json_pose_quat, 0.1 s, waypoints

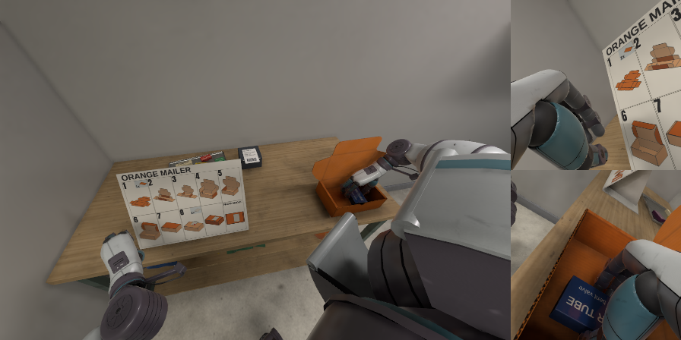R 180 -737 869, -1 0 -100, 59 81 0, 55, tips 22 20 153, 30 94 154, 6 95 154. L 535 93 982, 61 6 -79, -79 -7 -61, 13, tips 21 -42 153, 30 -75 154, 6 -75 154. Base. Head -42 45. Camera 124 -55 1523, 53 -47 -71, -67 -74 0
{"right": {"position": [0.180, -0.737, 0.869], "rotation": [0.003, -0.310, -0.951, -0.001], "gripper": 0.055, "thumb": [0.022, 0.020, 0.153], "index": [0.030, 0.094, 0.154], "middle": [0.006, 0.095, 0.154]}, "left": {"position": [0.535, 0.093, 0.982], "rotation": [0.242, -0.700, 0.637, -0.216], "gripper": 0.013, "thumb": [0.021, -0.042, 0.153], "index": [0.030, -0.075, 0.154], "middle": [0.006, -0.075, 0.154]}, "base": [0.000, 0.000, 0.000], "head": [-0.732, 0.784]}

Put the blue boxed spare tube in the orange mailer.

{"right": {"gripper": 0.057, "thumb": [0.021, 0.020, 0.153], "index": [0.030, 0.095, 0.154], "middle": [0.006, 0.097, 0.154]}, "left": {"rotation": [0.238, -0.699, 0.639, -0.214], "thumb": [0.021, -0.041, 0.154]}, "base": [0.000, 0.000, -0.001], "head": [-0.730, 0.784]}
